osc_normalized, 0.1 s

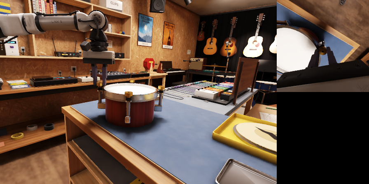R 708 86 153, 0 -1 -100, -66 75 -1, 25. Base. Camera 394 -431 263, 70 67 -24, 70 -71 5

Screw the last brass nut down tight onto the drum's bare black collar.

[0.000, 0.000, 0.000, 0.000, -0.003, -0.361, 0.98, 0.000, 0.000, 0.000]
